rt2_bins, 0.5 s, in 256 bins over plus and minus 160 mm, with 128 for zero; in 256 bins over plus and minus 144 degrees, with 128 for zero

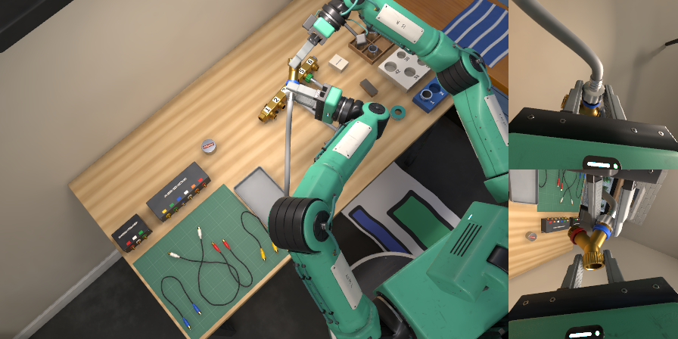R 688 -3 1363, -7 88 -47, -48 38 79, 33. L 636 46 1346, 87 49 5, -6 0 100, 33. Camera 150 370 2332, 35 -12 -93, -57 -82 -11

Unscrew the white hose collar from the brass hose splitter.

0 128 128 128 128 128 128 255 128 128 127 110 144 124 197
